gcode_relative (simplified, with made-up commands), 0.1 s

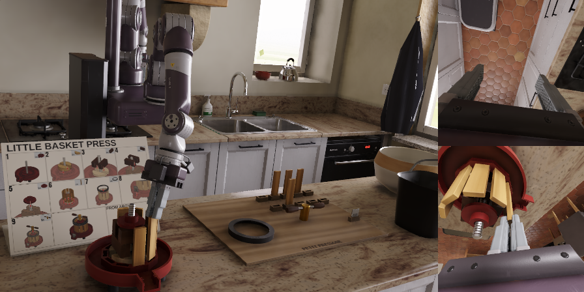R -146 -652 177, -32 -24 -92, 59 -80 0, 8. L 189 415 354, 0 0 -100, 0 100 0, 94. Base. Camera -545 -1574 623, 50 82 -26, 86 -50 10

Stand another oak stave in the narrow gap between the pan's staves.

T1 G91 G1 X-0.2 Y0.2 Z-2.1 A0.0 B0.0 C0.0 S0.0
